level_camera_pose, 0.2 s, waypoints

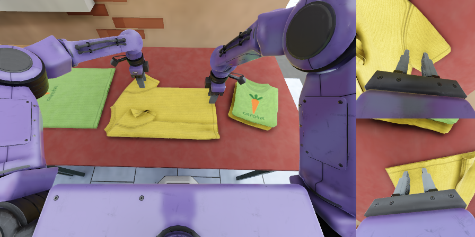R 156 546 403, 1 100 -1, -2 -1 -100, 34. L -175 546 495, 0 100 -1, 1 1 100, 34. Base. Head 0 62. Camera 588, 0 88 47, 100 0 0
R539637351501600499498499400034 L456637374500600499501501600034 B500500500 E500500

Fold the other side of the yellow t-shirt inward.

R539637358501600500498500400034 L456637381500600499501501600034 E499500
